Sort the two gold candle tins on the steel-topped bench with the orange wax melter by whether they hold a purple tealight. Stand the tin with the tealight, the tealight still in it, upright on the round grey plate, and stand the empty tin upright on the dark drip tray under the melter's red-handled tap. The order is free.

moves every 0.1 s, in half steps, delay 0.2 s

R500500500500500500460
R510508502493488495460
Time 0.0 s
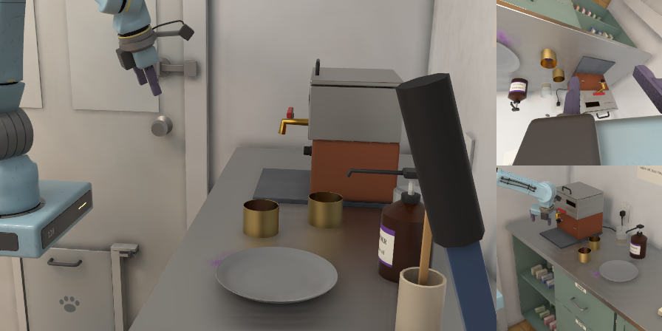C516 R455551538525593526454487588072e377480568

R528522502482470489460
R546536503472452483464
R558546503463436480500
R562550504459428479500
R566552505456426483500
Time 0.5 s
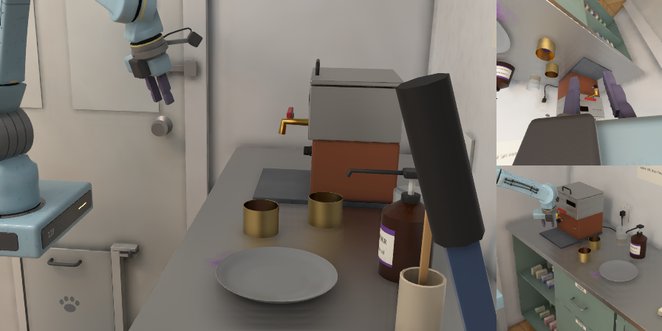C516 R464558538528595517426510567024e382481567

R568554505454422486500
R570556507453420488500
R568556505455420491500
R568554505454420495500
R568552505456420497500
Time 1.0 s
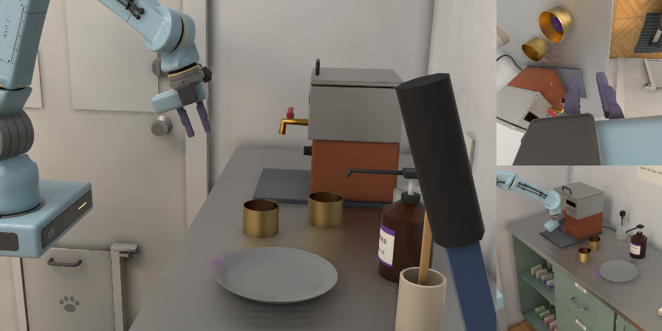C516 R483573539533594500406533491024e397486562

R570554507457420501500
R570556507457420503500
R568554507459420504500
R556544505467432505500
R542534503475450504500
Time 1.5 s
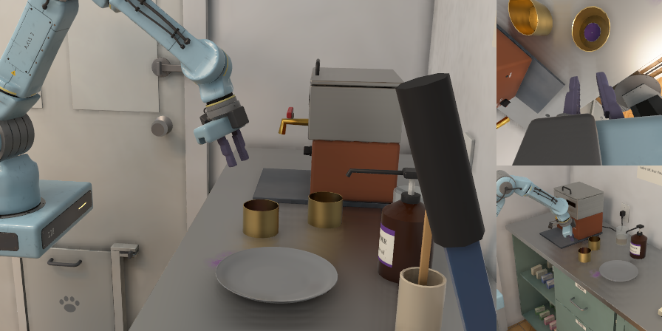C516 R501588541536593490442514419024e415496558

R528522502484466501500e525522486
R516512503492480501500
R508506499496492501500
hold
hold
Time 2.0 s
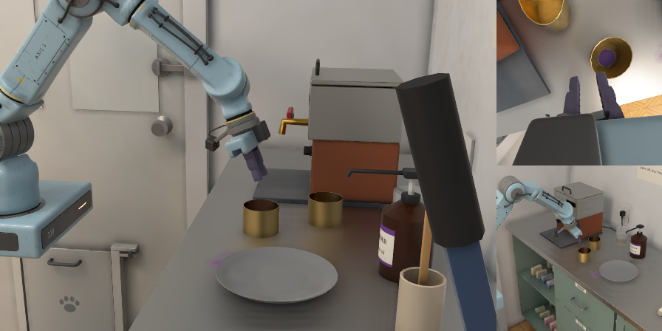C516 R508594541537592488468500405024e421502555

R500500500500500500500
R500500500
R501510494500500498500
R500522486499500496500
R503534482499500496500
R505536483499500494500
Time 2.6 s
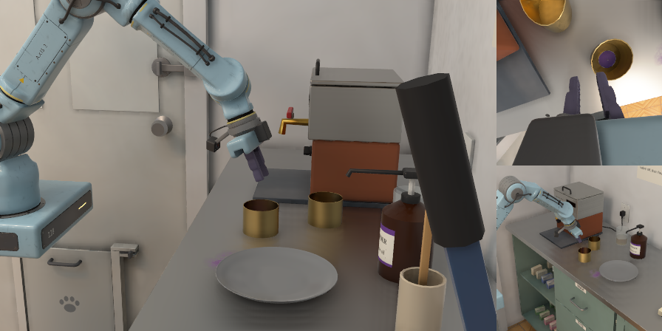C516 R509595541538592488469500405024e422503555

R505538485499500494500
R506538489499500496500
R508534491499500496500
R508528491
R503518494
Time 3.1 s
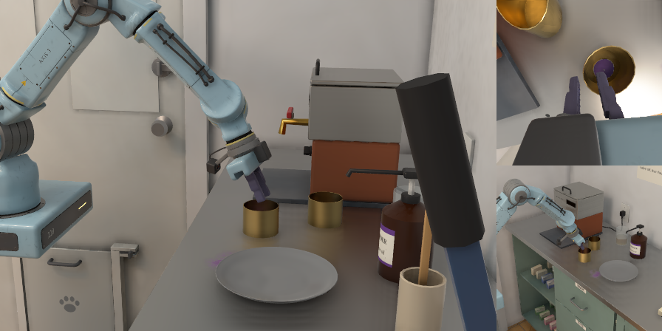C516 R510605537542590486469500405024e427507553

hold
R500500500
R500500500498500500476
hold
R500500500500500500500
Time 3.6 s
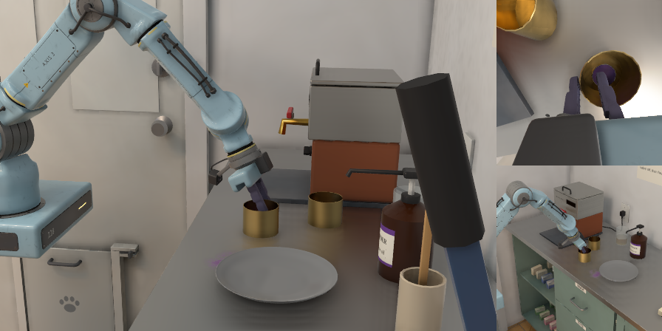C516 R511609536543589486469500405023e428508553

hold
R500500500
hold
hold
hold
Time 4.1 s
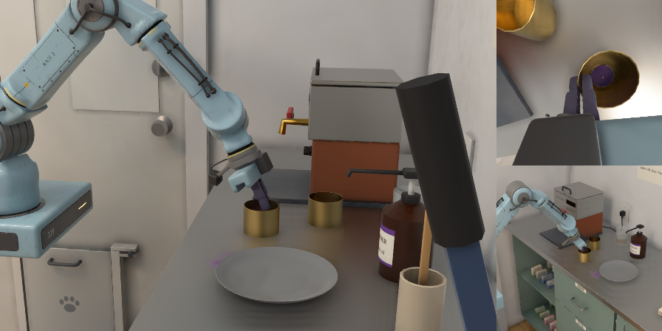C516 R511609536543589486469500405005e428508553

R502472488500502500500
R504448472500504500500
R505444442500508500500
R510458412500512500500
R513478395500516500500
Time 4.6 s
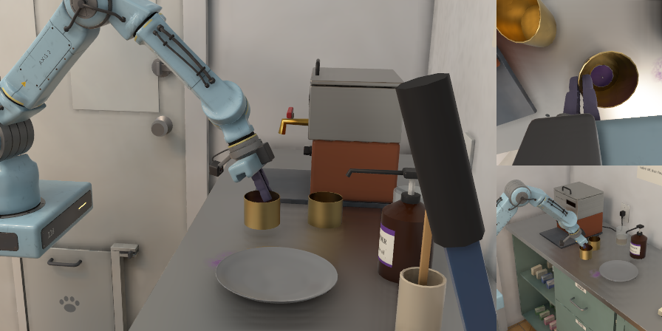C516 R511600529542589484466500406007e425506550

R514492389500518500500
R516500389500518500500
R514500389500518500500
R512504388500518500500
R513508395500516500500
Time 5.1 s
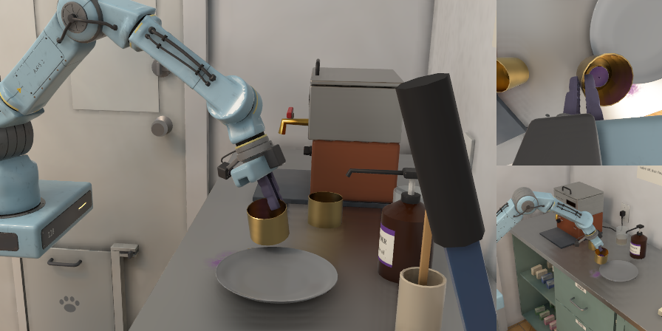C516 R515597499539589478451500413008e426515537

R510510412500512500500
R506510436498508498500
R504508462498506498500
R503504478
hold
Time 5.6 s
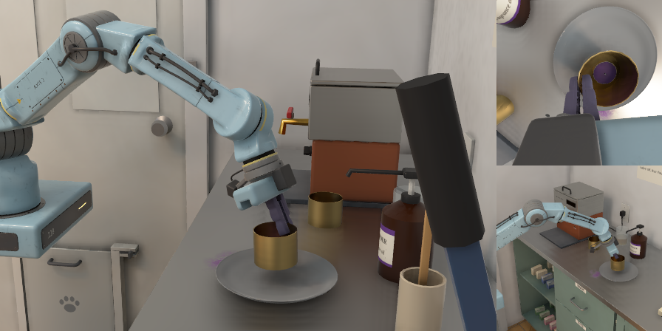C516 R517600478537589474442500419004e430526528

hold
hold
hold
R502514500
R502526502
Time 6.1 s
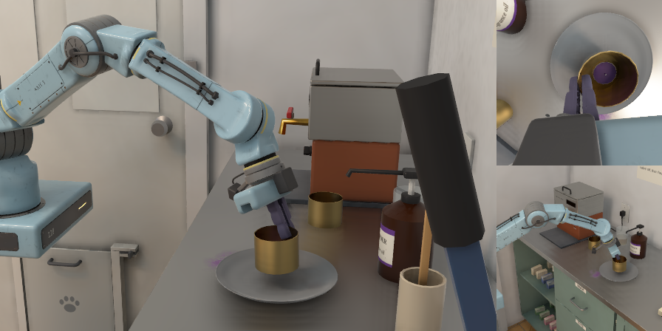C516 R517600477537589474442500419004e430526527

R502530502
R502524500
R500518500e499508492
R500514500
R498508500
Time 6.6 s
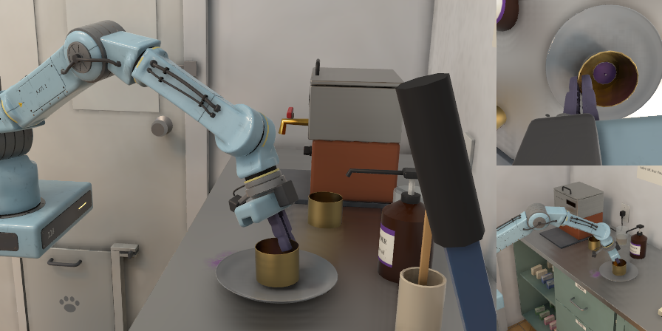C516 R518606478537589474442500419004e431529526

hold
hold
R500506500502500500518
hold
R500504500500500500500
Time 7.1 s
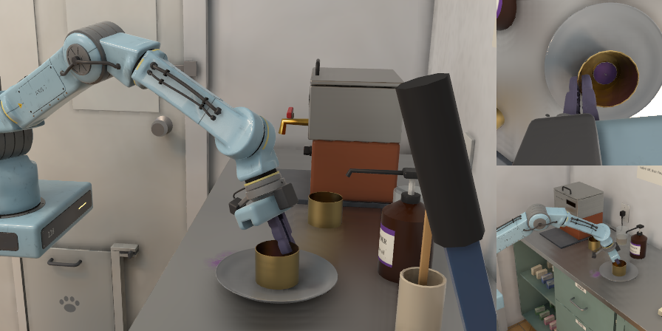C516 R517607478537589474442500419006e431530526

hold
hold
hold
R490468513
R479436529
R477418545500494500500
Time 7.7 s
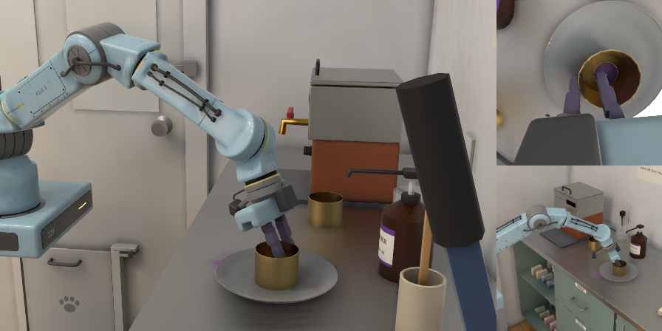C516 R517607478537589474442500419024e430528526

R485430556500486500500
R504456576498480498500
R523484595499476496500
R536506601501474496500
R537512599500472498500
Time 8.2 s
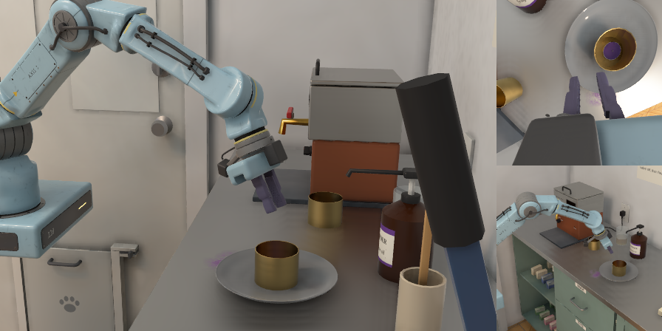C516 R515590494541588477452500412024e424514535

R539514599499470496500
R541514600499470496500
R539514599499470496500
R537514599499470496500
R539514599499472496500
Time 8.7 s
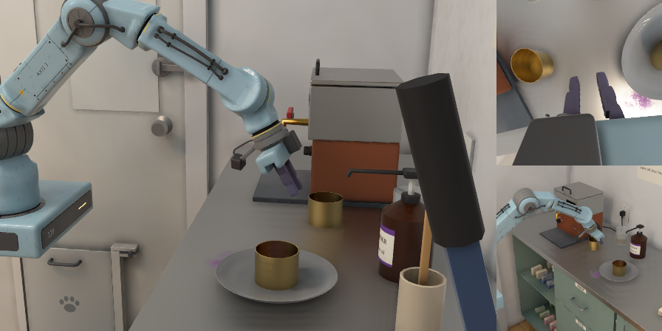C516 R526594522548587489477501403024e429514542

R537514595499476496500
R531512582500480498500
R524508565500486498500e520516513
R516506539500492498500
R508504524
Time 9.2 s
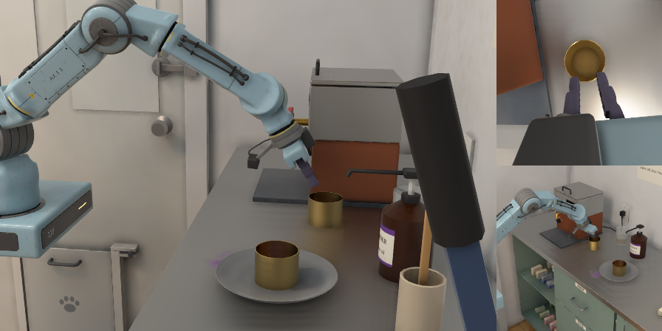C516 R536597546552585500500500400024e436519548

R504500511500498500500
hold
R500500498
hold
R502502498
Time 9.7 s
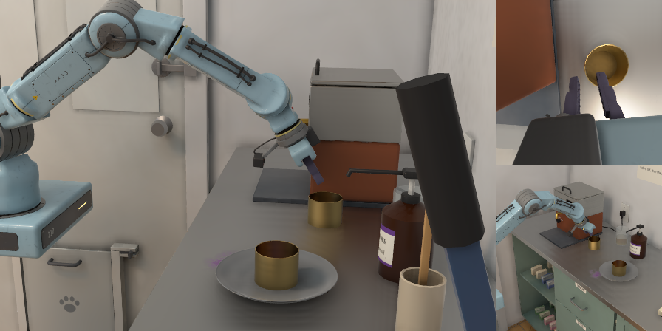C516 R538598551553585502503500400024e437519549

R506516499
R512532498
R515540496
R513538494
R511530496
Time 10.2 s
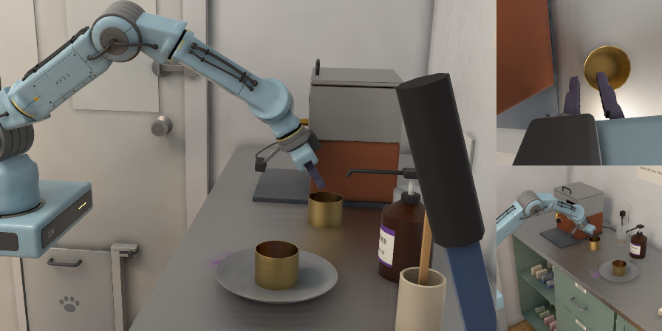C516 R540603551553585502503500400024e440524548

R507522495
R502512498
R500504498
hold
R500500500500500500476
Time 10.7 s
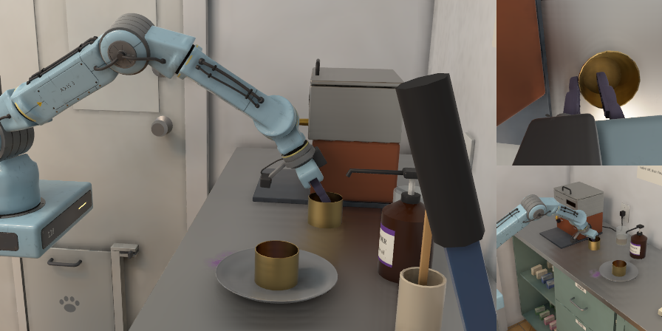C516 R542609549553585502503500400024e442527548

hold
hold
hold
hold
hold
hold
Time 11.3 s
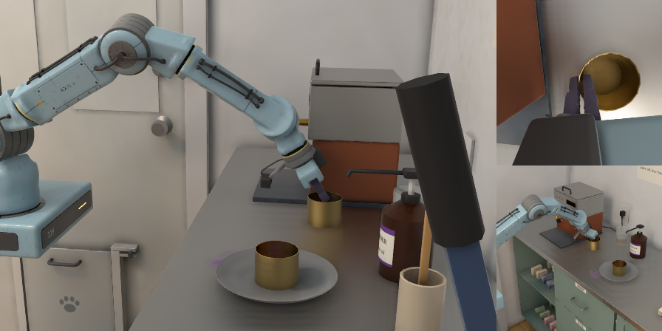C516 R542609550553585502503500400005e442527548

hold
R489476504
R476452510
R448446520500498500500
R422460530500496500500
R407478538
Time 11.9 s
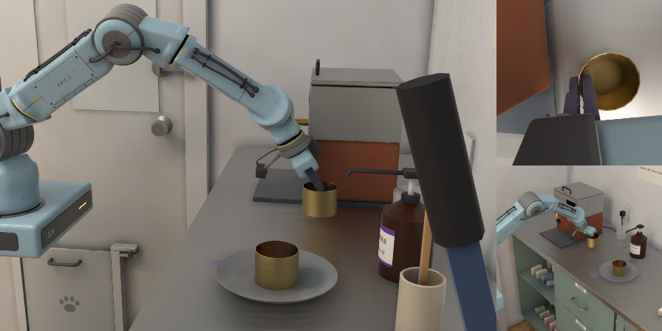C516 R536601552553585502504500400005e436519549

R404492543500496500500
R414502559
R425504573500496502500
R445504590500494502500
R462506597
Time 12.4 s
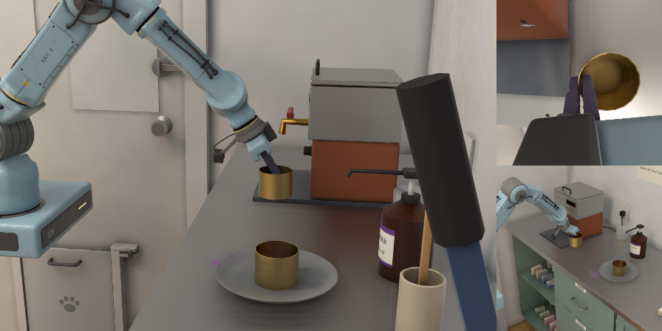C516 R512598567553585504507500400005e423502559

R475504605500496500500
R485502609500496500500
R493504604500496500500
R500508599500496500500
R514510575
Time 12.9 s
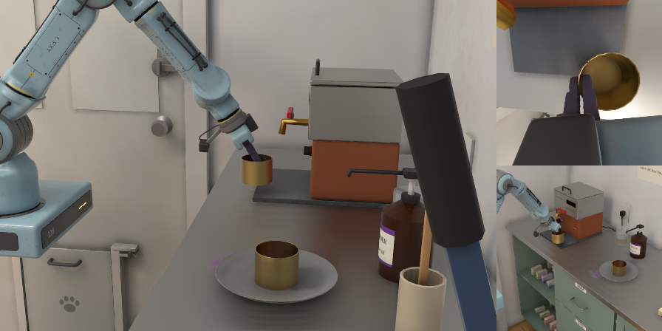C516 R506599594553585506511500401005e421498581

R527510545
R527506521
R515504510500498500500
R505500505
hold
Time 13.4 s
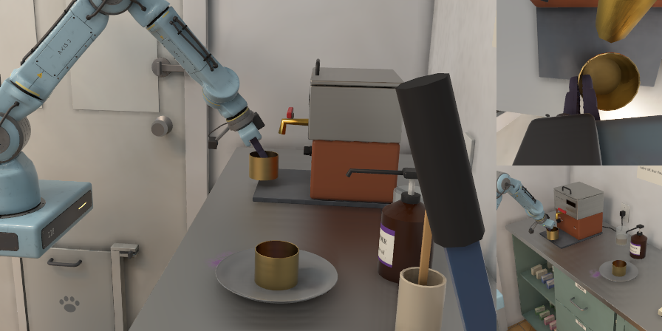C516 R511601606552585506512500401005e425502589

hold
R500500500
R504502501
R518506501
R530512503
R532514503
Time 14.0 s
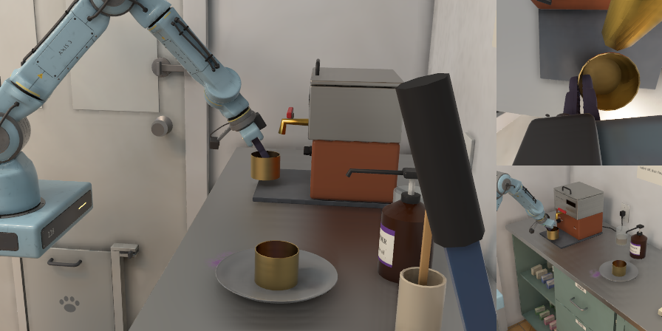C516 R513602607553585507513500401005e427504589

R528514502
R518514501
R508516499
hold
hold
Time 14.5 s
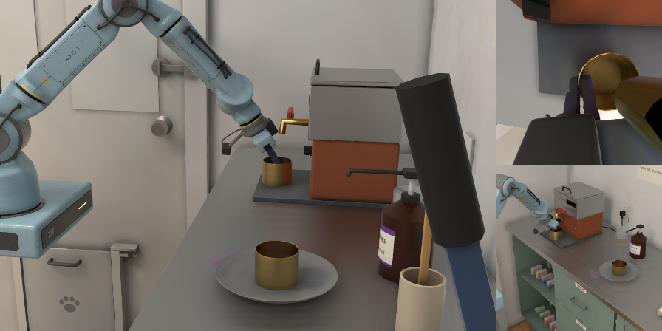C516 R519606607553585507513500401005e432508589

R500506500500500500518
hold
hold
hold
R498496500
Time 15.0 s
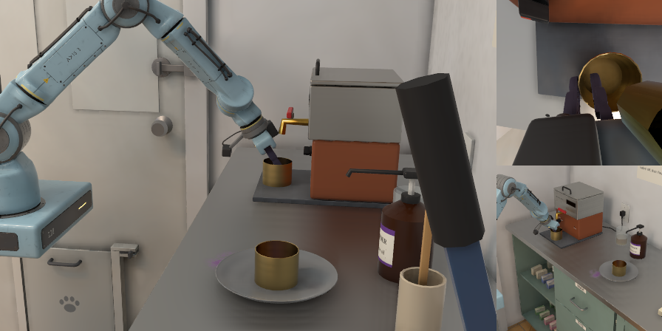C516 R519606607552585507513500401024e433509589

R486478502
R471456505
R455438505
R443434499500500500540
R434440494500500500540
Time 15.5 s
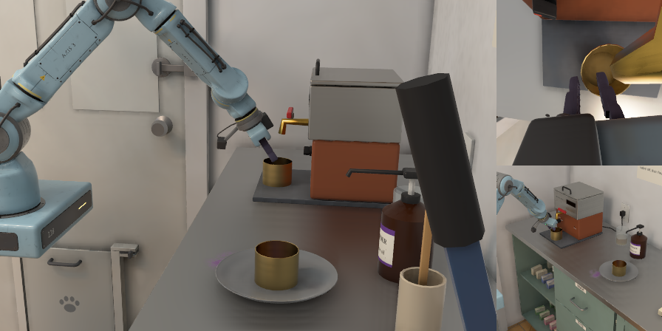C516 R514598608553585507513500401024e425502589

R430452493500500500540
R440466492500500502535
R455474493
R474486496
R490496500500500500500
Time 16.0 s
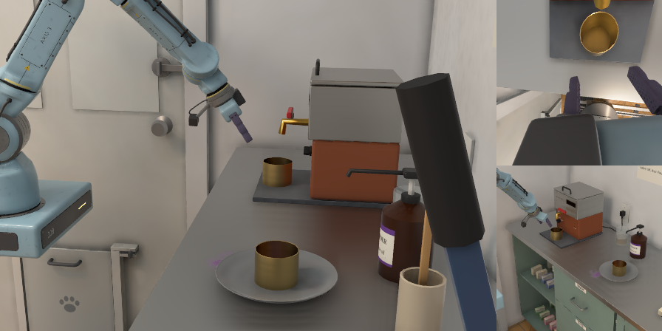C516 R497585606553585507512500401072e409491587

hold
R502502500
hold
hold
hold
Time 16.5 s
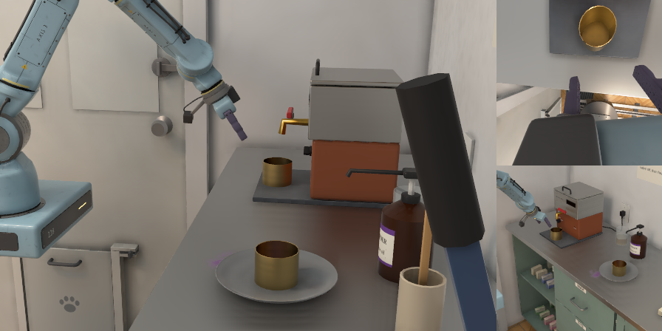C516 R496585606553585507512500401072e407490587

hold
hold
hold
hold
hold
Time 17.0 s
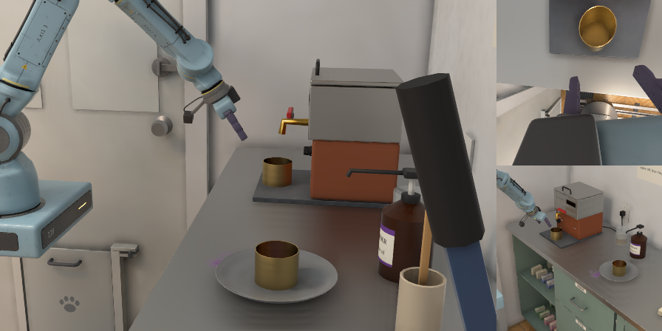C516 R496585606553585507512500401072e407490587

done
